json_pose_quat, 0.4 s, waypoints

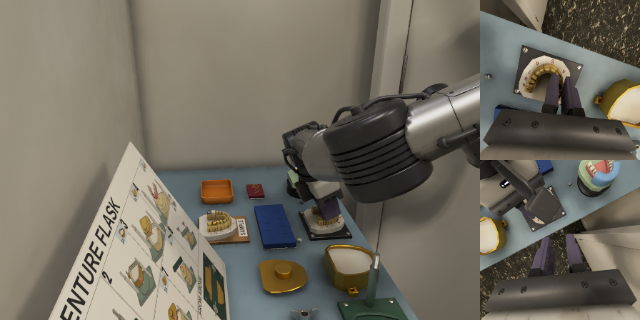R 380 -5 140, 57 0 -82, 21 -97 14, 22. L 460 64 52, -29 -24 -93, -63 78 -1, 9. Base. Camera 292 839 501, 41 -82 -39, -90 -44 -1
{"right": {"position": [0.380, -0.005, 0.140], "rotation": [0.037, 0.945, 0.123, 0.299], "gripper": 0.022}, "left": {"position": [0.460, 0.064, 0.052], "rotation": [0.179, 0.328, -0.925, 0.067], "gripper": 0.009}, "base": [0.000, 0.000, 0.000]}

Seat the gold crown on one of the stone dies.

{"right": {"position": [0.379, -0.006, 0.140]}, "left": {"position": [0.461, 0.060, 0.051], "rotation": [0.179, 0.332, -0.924, 0.065], "gripper": 0.006}}
